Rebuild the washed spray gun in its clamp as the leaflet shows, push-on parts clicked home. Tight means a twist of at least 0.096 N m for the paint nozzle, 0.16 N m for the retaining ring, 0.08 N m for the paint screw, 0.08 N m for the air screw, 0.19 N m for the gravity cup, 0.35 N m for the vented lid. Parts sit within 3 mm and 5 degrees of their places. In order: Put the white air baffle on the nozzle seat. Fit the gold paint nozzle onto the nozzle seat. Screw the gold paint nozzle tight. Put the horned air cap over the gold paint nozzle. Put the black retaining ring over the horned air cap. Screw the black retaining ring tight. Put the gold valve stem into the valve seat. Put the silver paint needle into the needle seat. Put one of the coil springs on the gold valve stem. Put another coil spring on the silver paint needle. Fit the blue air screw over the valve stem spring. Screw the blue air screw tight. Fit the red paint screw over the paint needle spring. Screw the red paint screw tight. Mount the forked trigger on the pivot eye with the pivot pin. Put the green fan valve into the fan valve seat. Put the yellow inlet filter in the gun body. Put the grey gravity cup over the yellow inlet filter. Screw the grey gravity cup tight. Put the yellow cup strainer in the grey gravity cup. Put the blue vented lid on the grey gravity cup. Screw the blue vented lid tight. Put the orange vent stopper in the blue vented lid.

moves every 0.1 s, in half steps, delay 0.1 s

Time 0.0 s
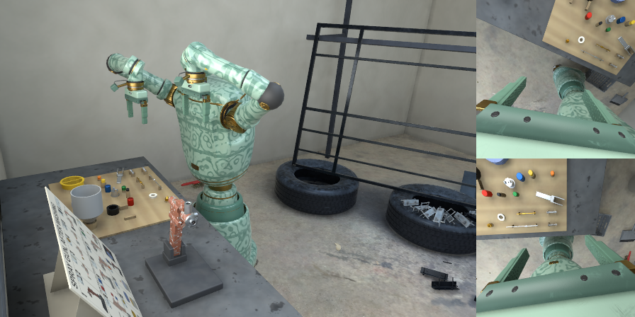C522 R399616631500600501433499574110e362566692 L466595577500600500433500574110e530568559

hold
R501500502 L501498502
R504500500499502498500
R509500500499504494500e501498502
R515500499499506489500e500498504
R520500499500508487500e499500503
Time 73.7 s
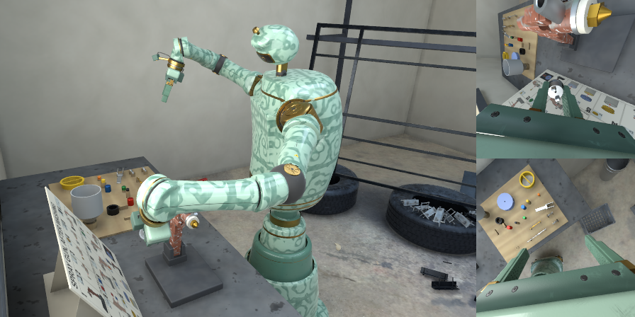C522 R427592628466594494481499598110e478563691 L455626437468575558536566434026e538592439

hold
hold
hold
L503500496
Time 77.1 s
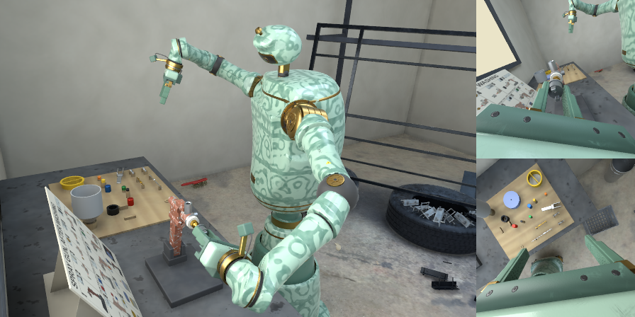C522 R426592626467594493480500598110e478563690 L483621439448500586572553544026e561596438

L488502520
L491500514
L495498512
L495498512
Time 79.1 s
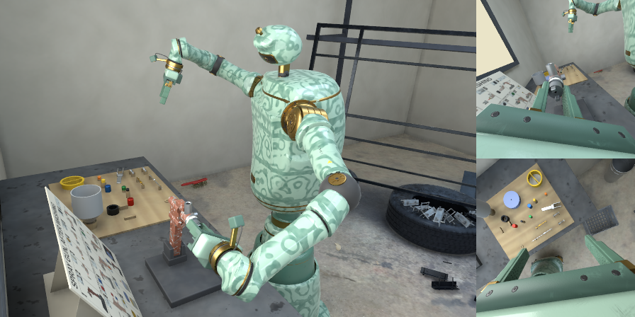C522 R426592626467594493480500598110e478563690 L479622446449500586573553543026e561595438

L493500513
L492500515
L491500514
hold
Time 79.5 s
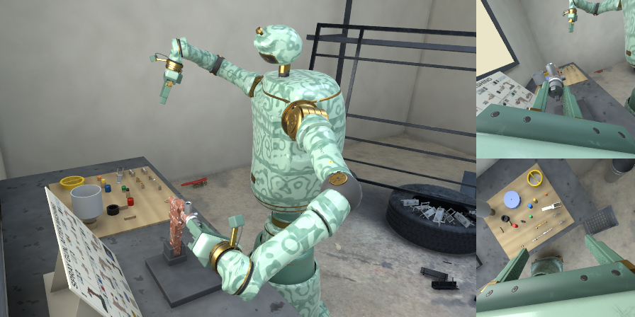C522 R427592625466594494480499598110e478563690 L479622447449499586573553544026e562594438

hold
L494500510
L498500505
L500498500
L501498497
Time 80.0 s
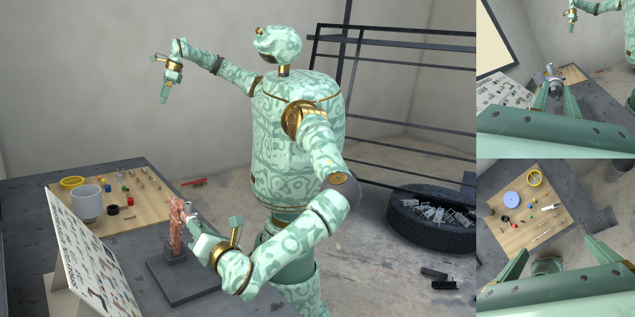C522 R426592626467594494480500598110e478563690 L479622447449499586573553543026e561594438

L501498497
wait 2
L502498499500500500518
hold
L505498493
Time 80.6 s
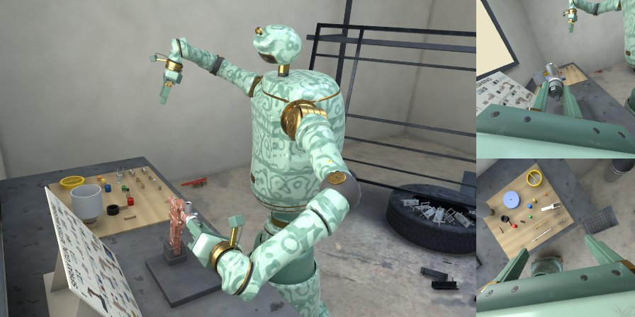C522 R426592626467594493480500598110e478563690 L479621446449499586573553544043e562594438

L511500483
L520500469
L528492458498502501514
L529460460495508503500
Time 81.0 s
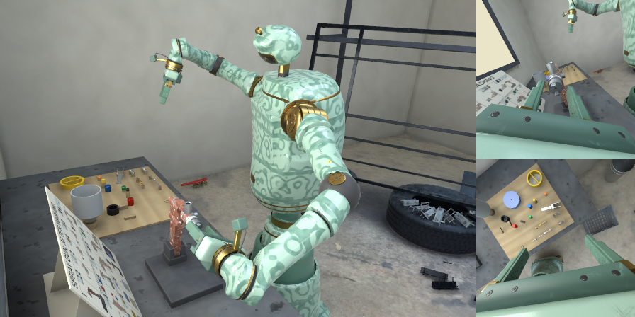C522 R426592626467594493480500598110e478563690 L482621441449500586573553543057e561595438

L519426472488514504500
L495412496481520503500
L470416520476522501500
L446438540475520500500
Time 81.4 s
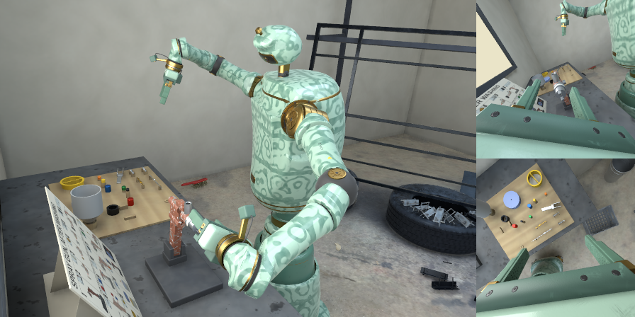C522 R426592626466594494480500598110e478563690 L484606437459509591576559528058e556591437

L430456551475518500500
L421472556474516502500
L419486557473514501500
L419504552470510500500
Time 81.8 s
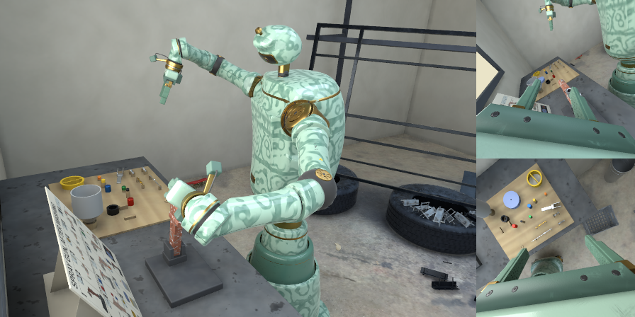C522 R426592626467594494480499598110e478563690 L469598448471527592578563505058e541594439

L422520546469508501500
L439534535471506504500
L463538520478504505500
L483524507488502504500
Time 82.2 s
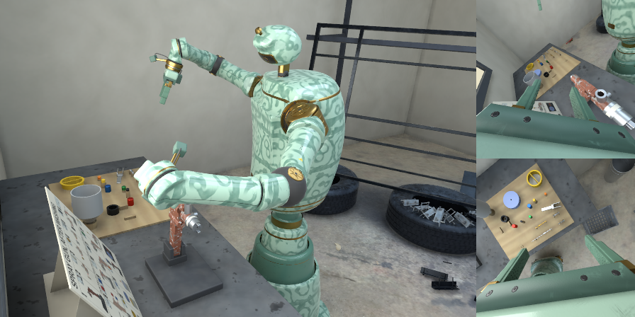C522 R426593626467594494480500598110e478563690 L454603457476547585576563487058e530594442

hold
hold
hold
B500499496
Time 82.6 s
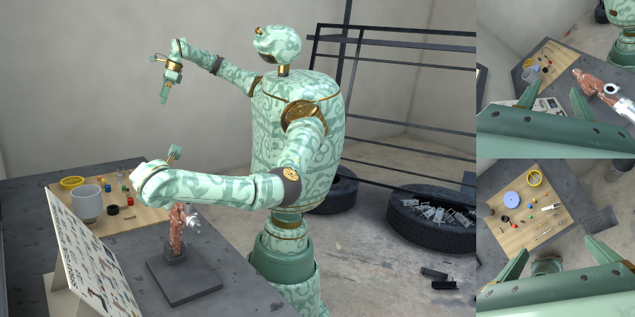C522 R426592626467594493480500598110e478563690 L453605457476549584576564484058e529594442

B499494484
B498488468
L500498509 B497482453
B497478442
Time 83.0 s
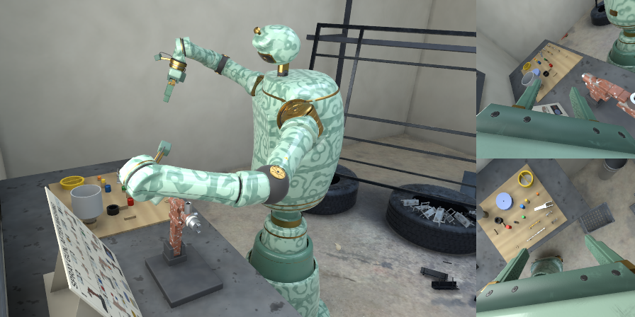C522 R431592642466594497489499599110e488563702 L442605472484549586574564478058e517594450

B496475436
B496475436
B496477440
B497481450
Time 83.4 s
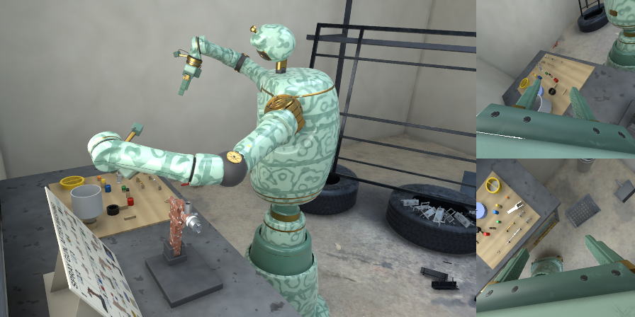C522 R445593676466594503508500600110e513563723 L424605507500549587568564464058e494594470

B498486464
B499493481
L501500493500500500500
hold
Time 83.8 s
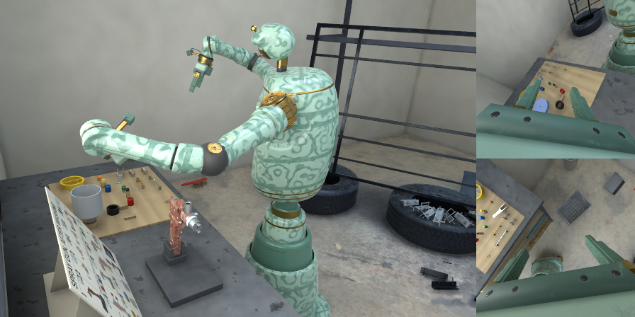C522 R453593687466594505515500599110e524563730 L420605520506549587566563459058e486594479

hold
hold
hold
hold
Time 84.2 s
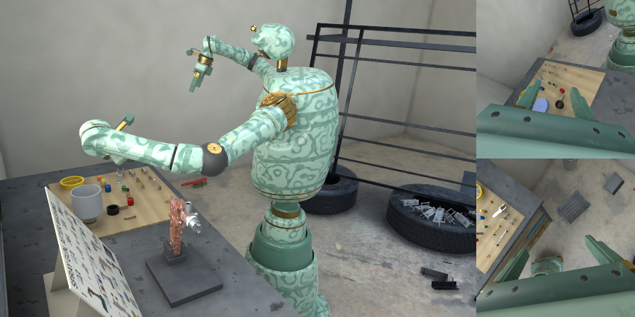C522 R452593687466594505515500599110e523563730 L420605520506549587566563459058e486594479

L498506501498502501500
L486536516487506505500
L475570534476512510500
L468586542471516513500
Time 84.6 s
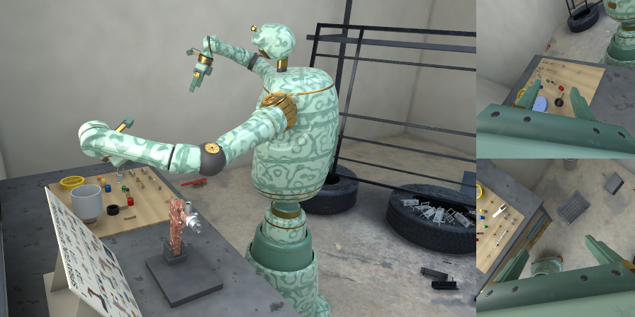C522 R453592687466594505515500599110e523563730 L417613523508557582561562450058e483595482

L468586542470516511500
L470582541470516511500
L472578537470518511500
L475572534470518511500
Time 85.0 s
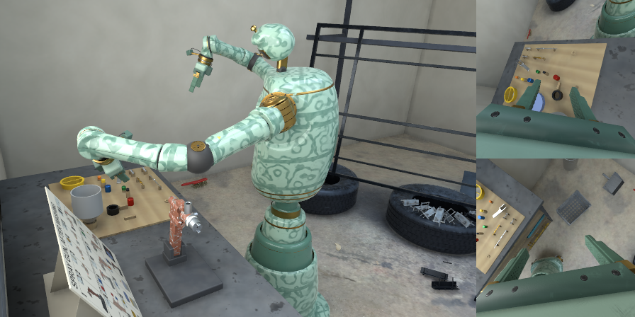C522 R452592687466594505514499599110e523563730 L409632532512574566548554430058e475597492

L477566533470516511500
L478560527470516511500
L480552522470518511500
L482546517470518511500
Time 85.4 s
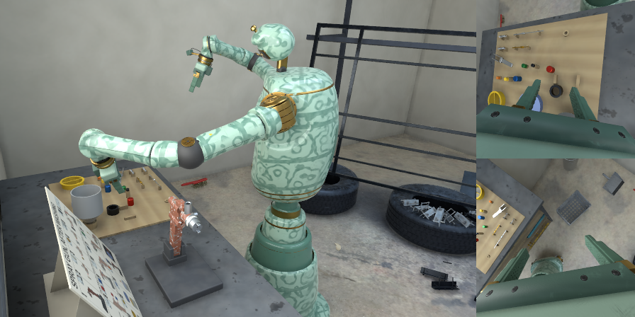C522 R452592687466594505515499599110e523563730 L404645538513588546534539414058e468598501

L482540512470518511500
L481536508470516511500
L482532505470516511500
L481532503471518513500
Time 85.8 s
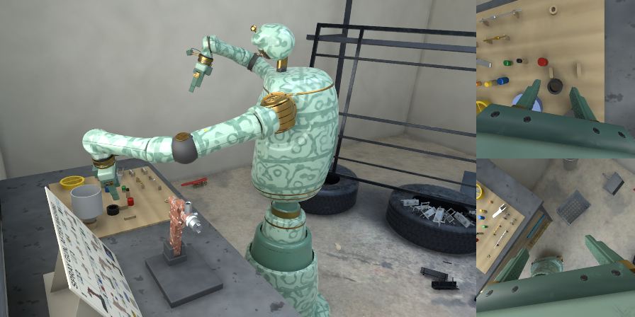C522 R452592687466594505515500599110e523563730 L400654541510597523519521404058e464598509

L483536502471518513500
L485540501473516512500
L487540500475516513500
L495528498486510508500
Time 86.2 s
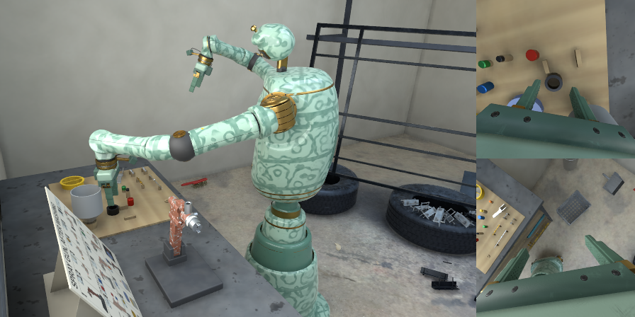C522 R453592687466594505514500599110e523563730 L396661541501600501506501400058e463599515

L499520498498504501500
hold
hold
L500534500
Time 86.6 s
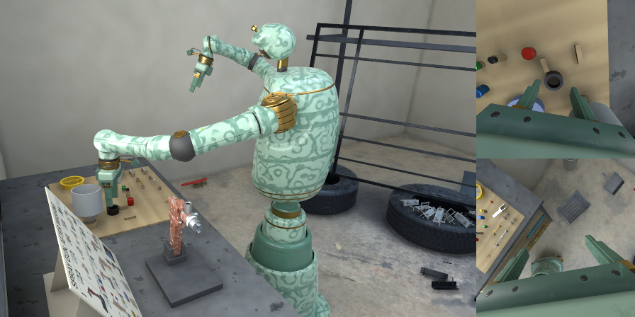C522 R453592687466594505514500599110e523563730 L396662541498600498504498400058e463599515

L498552501509500495500
L502564499
L504572498
L491508496501500497500
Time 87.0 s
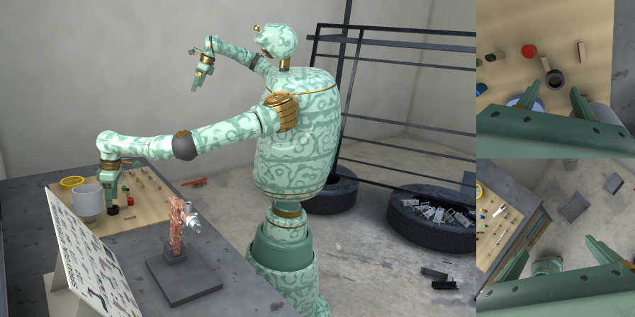C522 R454592688466594505514500599110e523563730 L395664542493600495507495400058e463601517

hold
hold
L509510504511504492500
hold
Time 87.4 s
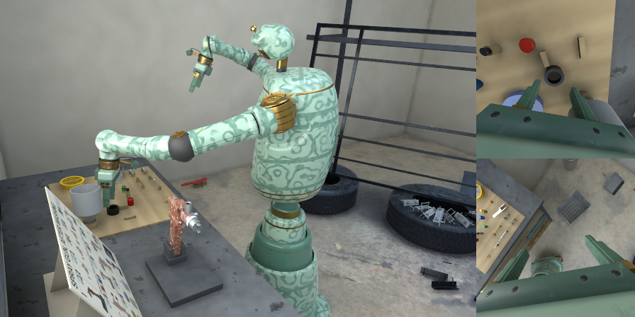C522 R453592687466594505515500599110e523563730 L393663541493600493507494400058e462600516

hold
L502504499
L502494499506502494500
L503484501509502491500
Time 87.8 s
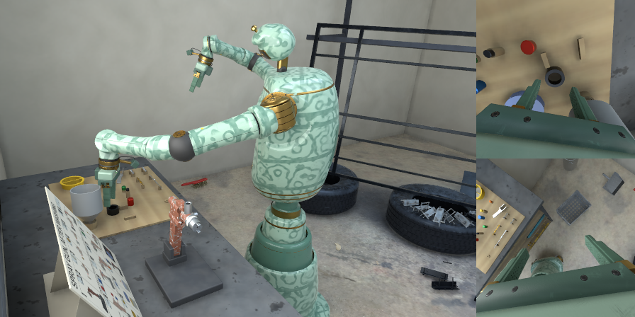C522 R453592687466594505515500599110e523563730 L393662541494600495506495400058e462599516

L505474502512504489500
L510468502514504488500
L512470501510504490500
L509482500506502494500
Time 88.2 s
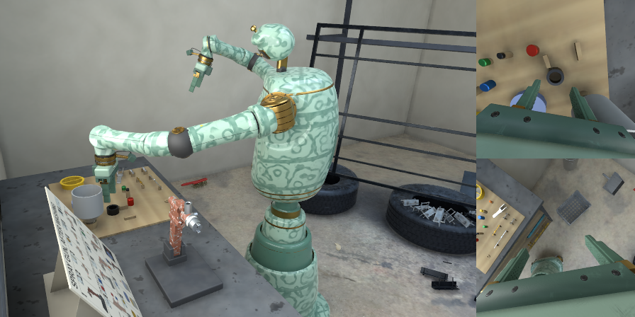C522 R452592687466594505514500599110e523563730 L395657542502600503503503400058e462596516

hold
hold
hold
hold
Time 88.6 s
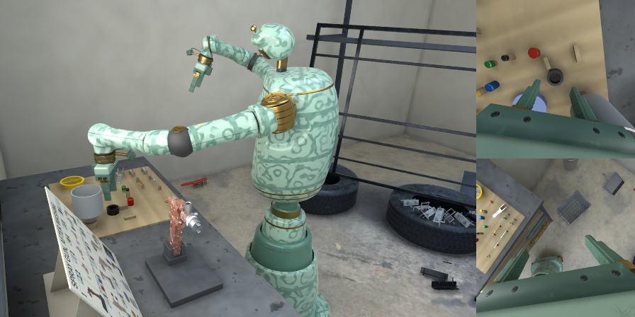C522 R452592687466594505514500599110e523563730 L395656542503600504503504400058e462595515

hold
L502506499496512502500
L502510499496530505500
L500508500497560504500
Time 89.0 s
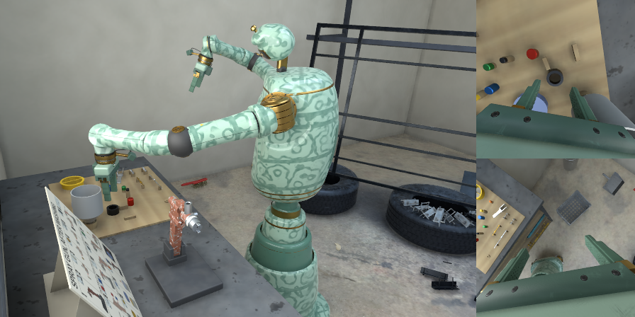C522 R452592687466594505514500599110e523563730 L395657542501600502492502400058e462596515

L500504500501588502500
L501502502503600501500
L502502499503604501500
L500502500501604502500
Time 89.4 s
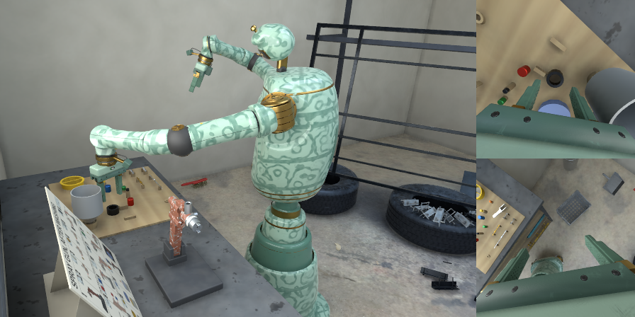C522 R452592687466594505514500599110e523563730 L396658542501600501428502431058e462594515

L500502500501602502500
L500502500502602499500
L502502499502604499500
L500502500503604501500
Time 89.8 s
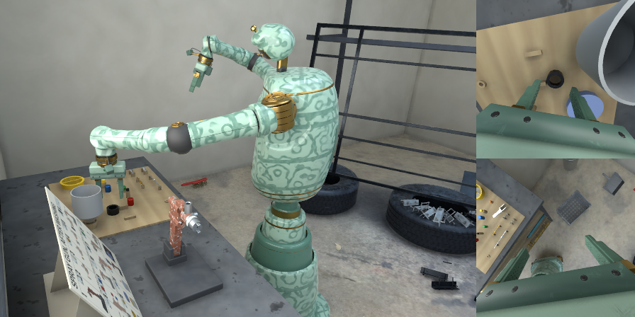C522 R452592687466594505514500599110e523563730 L396659542501600501400501503058e461592515

L500502500503596501500
L500500500500560500500
L502500499500520500500
hold
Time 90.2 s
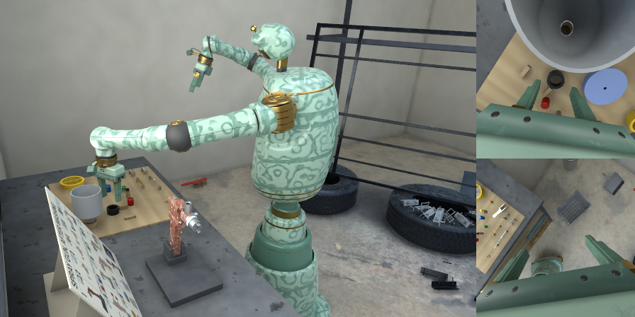C522 R452592687466594505514500599110e523563730 L395660542501600501412500548058e461591515

hold
L501516502
L500532504
L500540504499500503500
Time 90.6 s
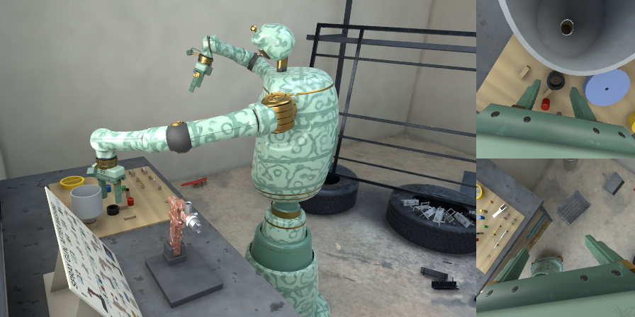C522 R452592687466594505514500599110e523563730 L395663542501600501412500547058e461593516

L501540502
L503534501
L503528501
L500518500
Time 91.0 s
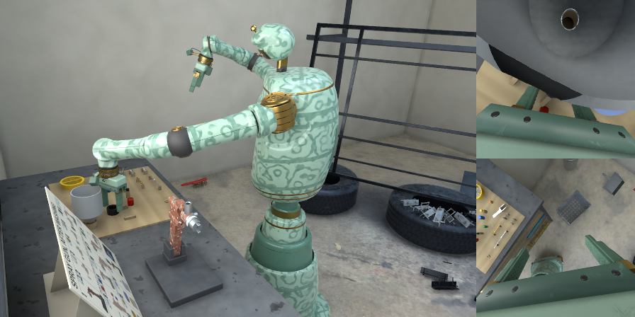C522 R452592687466594505514500599110e523563730 L396671542500600501412500547058e461597518

L502514499
hold
hold
L500498500
